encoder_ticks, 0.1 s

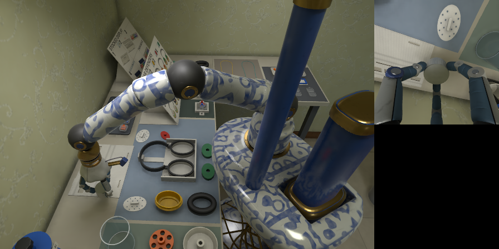R joints -82 57 -11 69 12 54 -68, 197 575 97, 0 2 -100, -75 66 1, 46, tips 0 -31 146, 27 15 146, -26 15 146. Torso joints 593. Base. Camera -355 527 843, 65 -32 -69, -45 -89 0
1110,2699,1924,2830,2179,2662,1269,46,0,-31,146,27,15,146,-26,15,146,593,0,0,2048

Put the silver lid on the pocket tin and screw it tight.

1154,2624,1938,2956,2161,2617,1186,31,0,-22,143,15,9,142,-15,8,142,593,0,0,2048
